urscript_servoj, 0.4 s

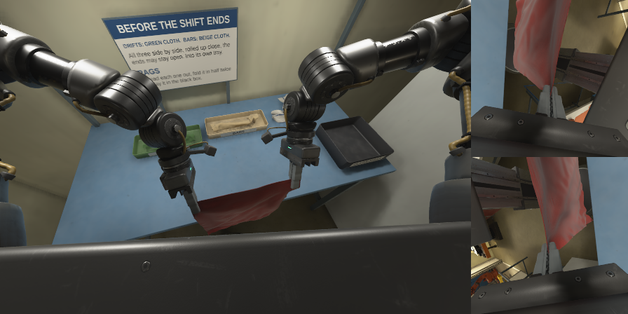R joints 109 28 -113 128 -61 42 92, 290 -179 253, -62 2 -79, 78 15 -61, 2. L joints 107 24 -112 137 -41 29 129, 236 96 252, -58 -21 -79, -78 -13 61, 2. Torso joints 838. Base. Head -3 57. Camera 120 -4 671, 54 -3 -84, -5 -100 0
servoj([1.8975, 0.4915, -1.9752, 2.2293, -1.0722, 0.7387, 1.6061]) # right
rq_move(250) # right
servoj([1.8752, 0.4155, -1.9559, 2.3950, -0.7216, 0.4983, 2.2524]) # left
rq_move(250) # left
set_torso([0.838])
set_base([0.000, 0.000, 0.0000])
set_head([-0.0507, 1.0012])

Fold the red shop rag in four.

servoj([1.8883, 0.4576, -2.0020, 2.1195, -1.1025, 0.7157, 1.5026]) # right
rq_move(243) # right
servoj([1.8886, 0.4185, -2.0013, 2.3115, -0.7606, 0.5132, 2.1507]) # left
rq_move(248) # left
set_torso([0.837])
set_base([0.000, 0.000, -0.0001])
